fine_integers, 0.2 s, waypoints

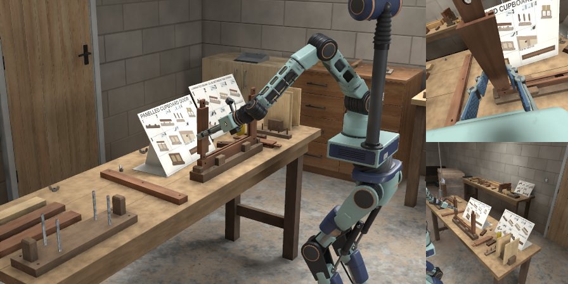R 524 453 203, 86 1 -51, 1 -100 0, 49. Base. Camera -768 2249 905, 54 -78 -32, -82 -57 0
52403,45252,20318,-27255,-148,-15523,4920,0,0,0

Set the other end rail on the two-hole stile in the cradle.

52393,45291,18280,-27242,-144,-15539,3967,-60,-62,0
